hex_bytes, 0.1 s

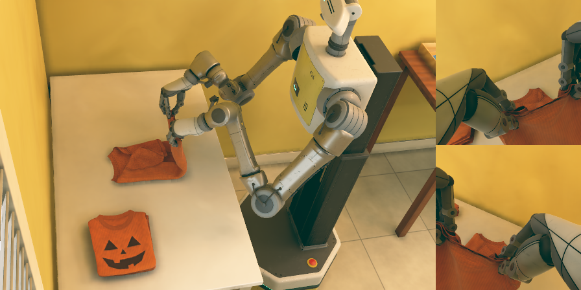R -12 1386 1444, -7 95 -30, -97 -14 -22, 0, tips 17 39 135, 26 55 136, 5 54 136, -11 52 131. L 16 1386 1324, -19 95 24, 97 14 22, 0, tips 17 -39 135, 26 -55 136, 4 -52 135, -11 -51 131. Base. Camera 2365, 9 72 68, 99 -12 0

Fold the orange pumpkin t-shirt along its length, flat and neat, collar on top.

800800800800800800FFF800800800800800800800800800800800800800800800800800800FFF8008008008008008008008008008008008008D3800800
